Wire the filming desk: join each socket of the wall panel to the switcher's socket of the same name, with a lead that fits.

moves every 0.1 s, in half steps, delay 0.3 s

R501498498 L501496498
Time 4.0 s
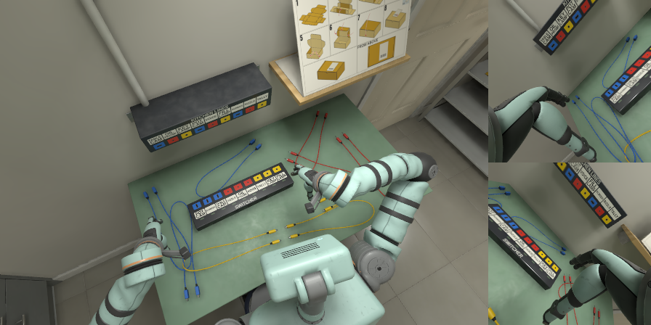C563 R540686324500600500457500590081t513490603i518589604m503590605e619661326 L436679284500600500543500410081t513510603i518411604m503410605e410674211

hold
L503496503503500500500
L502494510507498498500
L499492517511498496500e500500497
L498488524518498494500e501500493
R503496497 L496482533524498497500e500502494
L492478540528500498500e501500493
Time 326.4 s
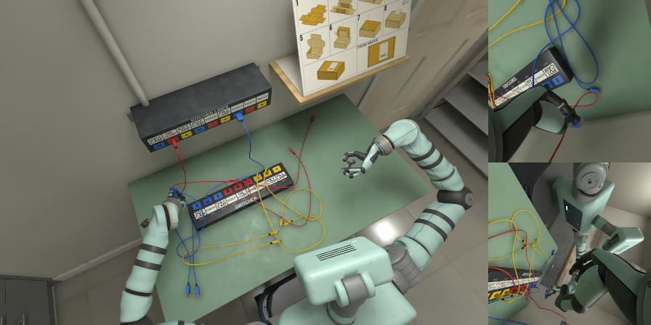C563 R575684342416550522474500403013t514521591i514557592m505536562e664695314 L423710331452533581453412508000t509461602i517464602m503444608e427679227

L432496522476532553500t508482492
L435498521472532555500
L439504519469532555500
L445508519468532554500
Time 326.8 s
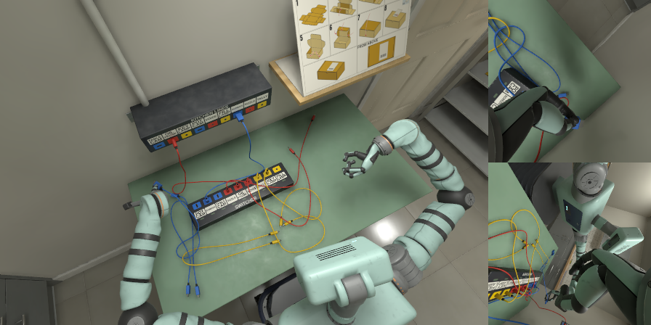C563 R575684342416550522474500403013t514521591i514557592m505536562e664694314 L406708337462531587499406534000t507462602i515465602m504444608e429676234

L453516518465532554500t509481491
L462520515463530553500
L471526510462528552500
L479532506459528552500
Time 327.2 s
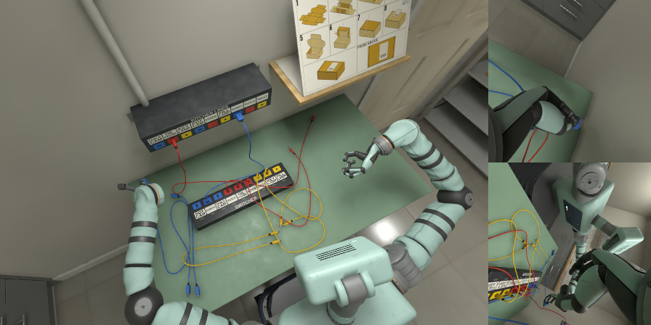C563 R575684342416550522474500403013t514521591i514558592m505536562e664694314 L395711341469539587540423549000t507463602i515465601m504444608e432676243

L487540503456526552500
L498548499456524549500t510481491
L507556495461520540500
L511564493467514533500
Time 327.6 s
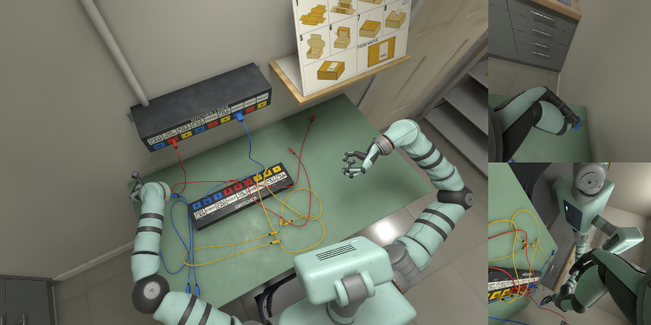C563 R575684342416550522474500403013t514521591i514558592m505536562e664694314 L390719342469554578574463556000t507463602i516465601m504444608e435677249

L509566495479508522500
L505560497490504512500t510483493i501504498m500516493
L501544496t510490496i501500500m500514494
L501526496t510494498i501498501m500512495
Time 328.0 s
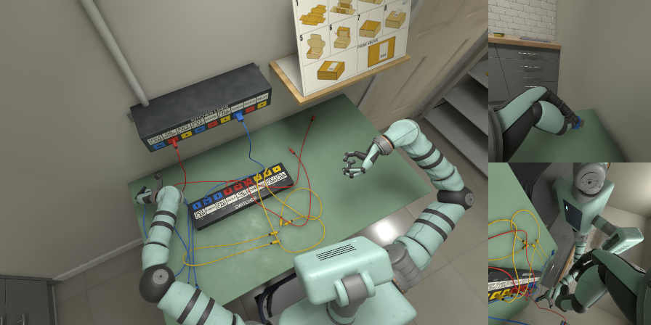C563 R575684342416550522474500403013t514521591i514557592m505536562e664694314 L392734341462564567586497551000t508463602i516465601m504445608e437681255

L501510496t508494498
Lt504493498
hold
Lt504490497i500501500
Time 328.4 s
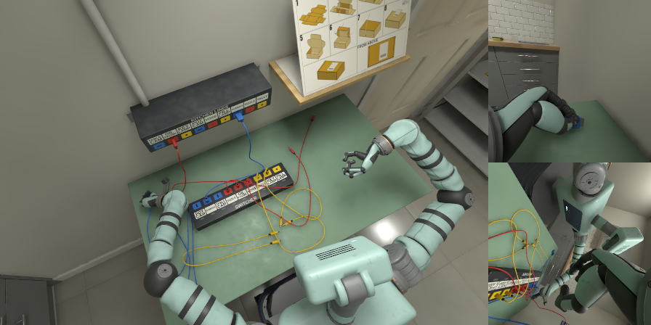C563 R575684342416550522474500403013t514521591i514557592m505536562e664694314 L392741341461564566586500551000t510463603i517463602m503445608e437685256

Lt505488495i500502499m501513495
Lt505487495
R500498494 L500496497t505493498i500499501m501511496
L498496496
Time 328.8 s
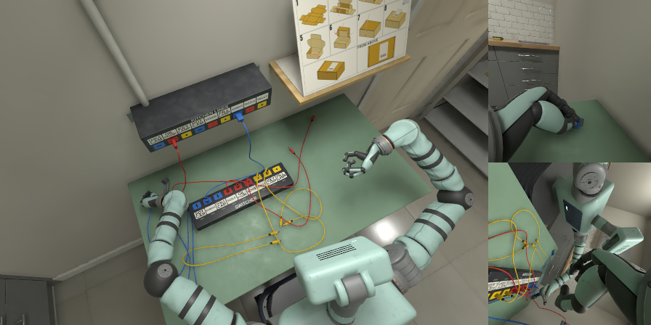C563 R575684342416550522474500403013t514521591i514557592m505537562e664695314 L392741341461564566586500551000t509463603i517464602m502445608e437685256

Li500499500
Lt505492497i500500499m501512495
Lt505493497i500499500m501511496
hold
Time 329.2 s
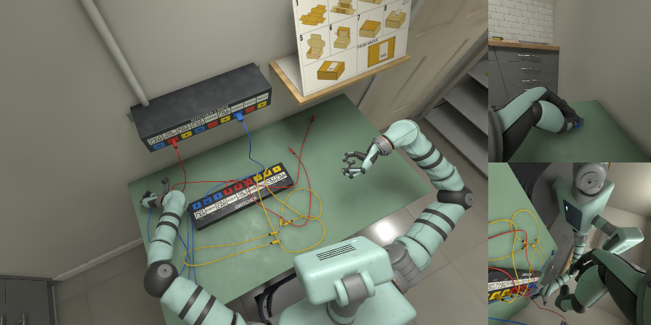C563 R575684341416550522474500403013t514521591i514557592m505536562e664695314 L391741341461564566586500551000t509463603i517463603m502445608e437685256

L501498498497500503500
L501498498496500507500t505491496i500501499m502512495
L501500498493500515500t505488495i500502499m502513495
L503504497488500521500t505487495i500503499
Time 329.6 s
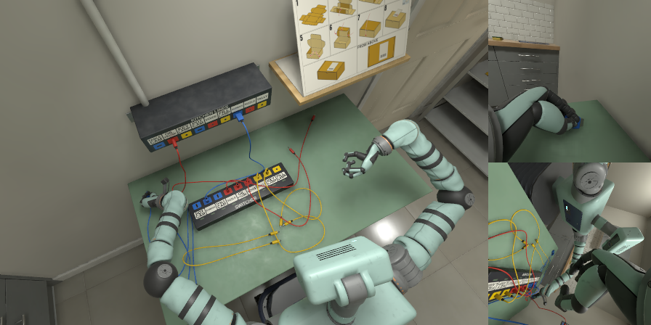C563 R575684341416550522474500403013t514521591i514557592m505536562e664695314 L391741341461564566586501551000t509463603i517463602m502445608e437685257

L503504500485500524500t505493498i500499501m501511496
L503502500487500525500
L504504498490500521500
L503510497494500510500t504492497m501512495
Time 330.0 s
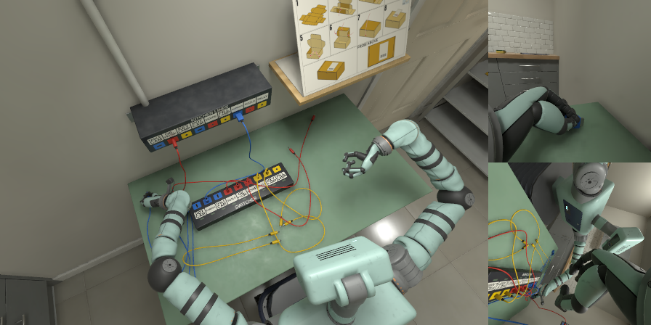C563 R575684341416550522474500403013t514521591i514558592m505537562e664695314 L391742341452564560585517550000t510463603i517464602m503445608e440686261

L500510497496500505500t505489496i500501499m501513495
L500506497t505487494i500503498m501514494
L500504497
Lt505491497i499500500m501513495
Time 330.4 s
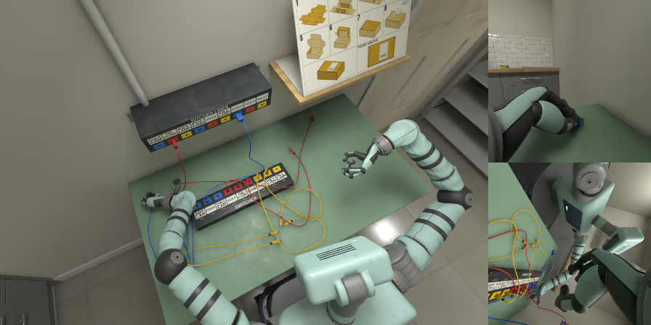C563 R575684341416550522474500403013t514521591i514557592m505536562e664695314 L392744341445562557583529548000t510463603i517464602m503445608e442687264

Lt504494498i499498501m501512495
L500500497t504493498i499499500
Lt504490496i500501499m501513495
Lt505487495i500503499m501514494
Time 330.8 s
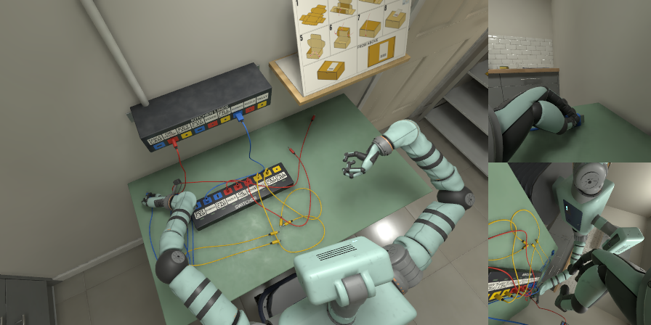C563 R575684341416550522474500403013t514521591i514557592m505536562e664695314 L392745341445561557583529548000t510463603i517463602m503445608e442688264

Lt502512501m500492500
Lt504511501m500493500
Lt504512501m500493499
Lt502511501m500493499
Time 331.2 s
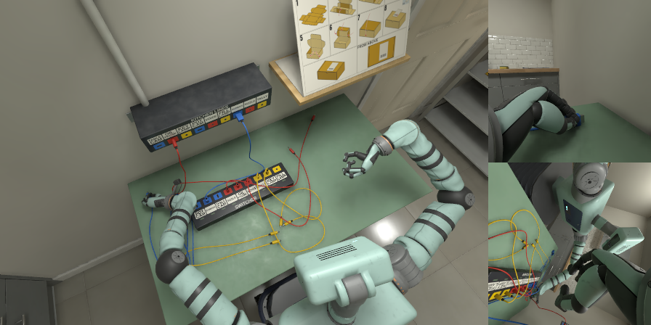C563 R575684341416550522474500403013t514521591i514557592m505536562e664695314 L392745341445562557583529548000t509465603i517465602m503443607e442688265

Lt502506502i500499500m500493499
Lt501502501m500496500
Lm500498500
Lm500500499
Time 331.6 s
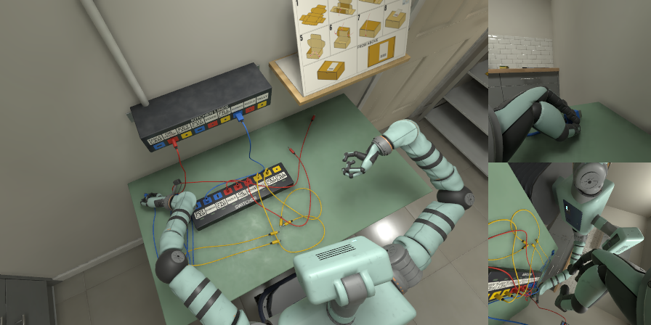C563 R575684341416550522474500403013t514521591i514557592m505536562e664695314 L392746341445562557583529548013t510476604i517466601m503435607e442688264

hold
Lm500499499
hold
hold
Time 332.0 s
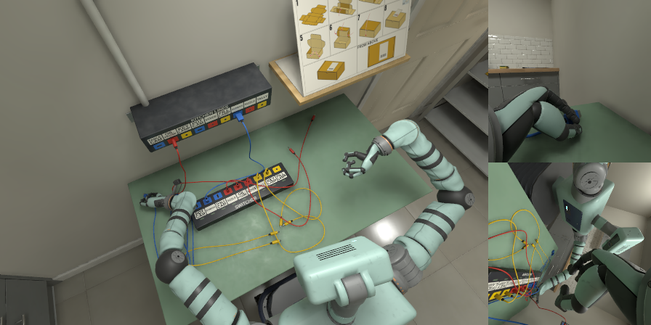C563 R575684341416550522474500403013t514521591i514558592m505536562e664695314 L392746341445562557583529548014t511476604i517466601m503433606e442688264

hold
L500490497
L500482497
L501474498
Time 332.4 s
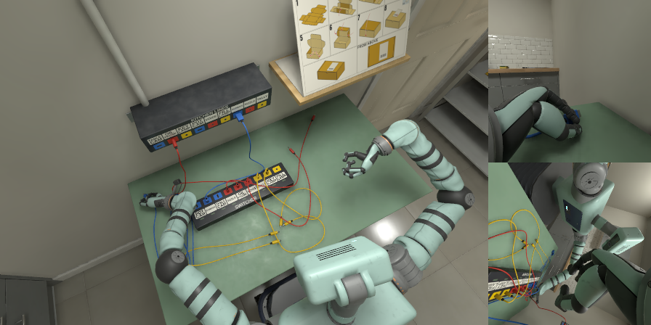C563 R575684341416550522474500403013t514521591i514557592m505536562e664695314 L392745341445562557583529548014t511476604i517466601m503432606e442688264

L501468498502500501500
L501470498
L498478499
L498488499
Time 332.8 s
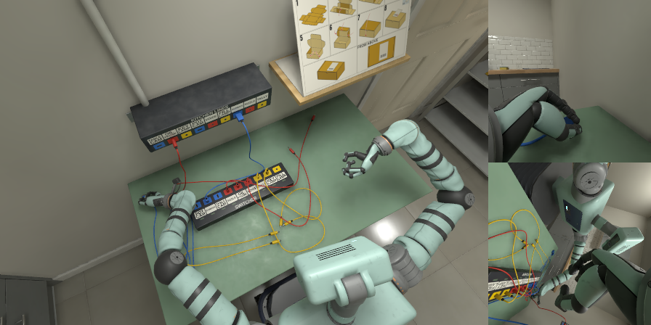C563 R575684341416550522474500403013t514521591i514557592m505536562e664695314 L392741341445561557583529548014t511476604i517466601m503432606e442685263

hold
hold
L502494488500500494500t502503500i501477504m500511499
L504490480502502488500
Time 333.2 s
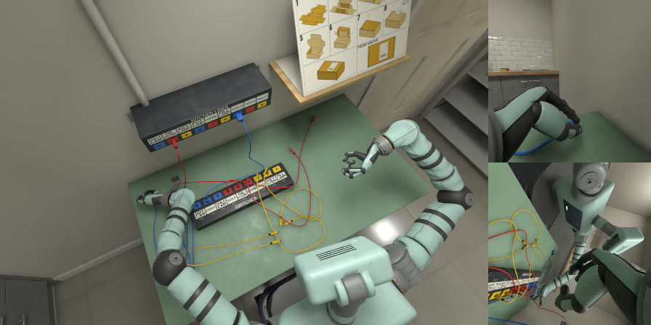C563 R575684341416550522474500403013t514521591i514557592m505536562e664695314 L392738341445561557582529549014t511476604i517466601m503432606e442684263

L507484467503504481500
L509480455502506473500i500492501e474466444
L509480452502508470500m500501500
L509480455502506470500
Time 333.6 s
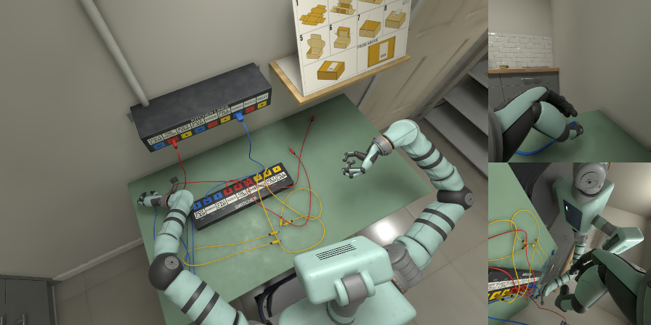C563 R575684342416550522474500403013t514521591i514557592m505536562e664695314 L393737337451565558585522548022t512478604i518445605m503442605e439680257

L508486465501504477500
L505490478502504486500
L502494488501502493500
hold
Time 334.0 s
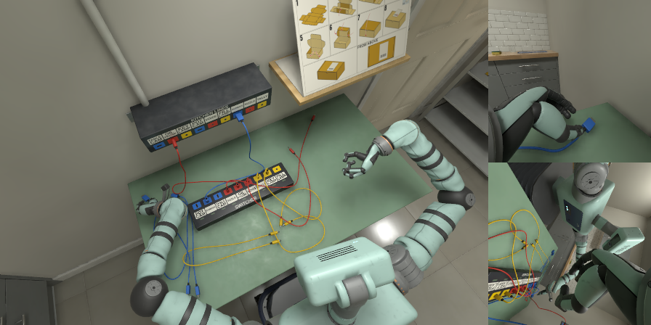C563 R575684341416550522474500403013t514521591i514558592m505536562e664694314 L395734328468572561590503544023t512479604i518443605m503443605e433674244

hold
L503488497501498498500
L504478495504494495500
L507470488507484488500
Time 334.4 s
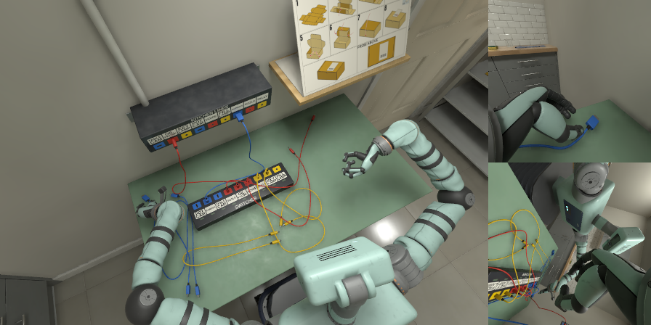C563 R575684341416550522474500403013t514521591i514558592m505536562e664694314 L396733327471573562590500543023t512479604i518443605m503443605e433674242

L513462482511472481500
L519460474516458472500
L524462468520448467500
L530464465520442467500
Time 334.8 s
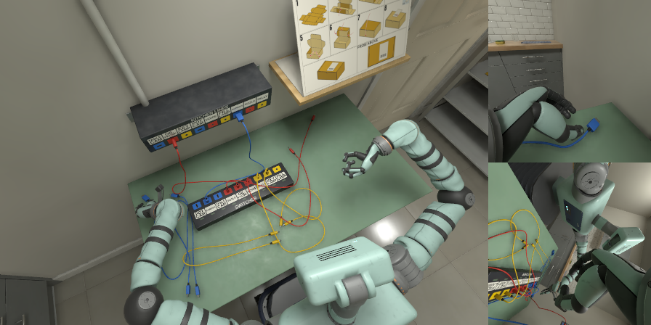C563 R575684341416550522474500403013t514521591i514558592m505536562e664694314 L397727325470572562584489553023t512479604i518443605m503443605e433671240

L533468460517440467500
L536470457514438468500
L540472455513436469500
L543476452509434471500
